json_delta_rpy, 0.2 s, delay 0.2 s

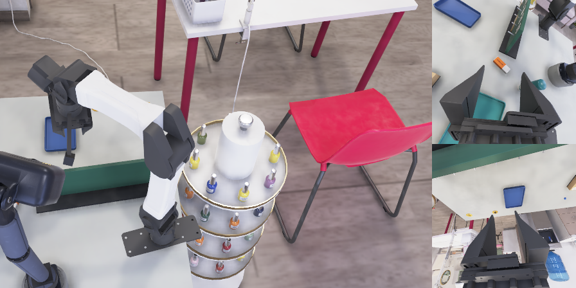R 313 -140 970, 42 -3 -91, 10 100 1, 42. L 276 101 901, -5 -83 -56, -98 -6 18, 75. Camera -519 -63 2046, 52 -30 -80, -35 -93 13

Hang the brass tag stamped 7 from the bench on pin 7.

{"done": true}
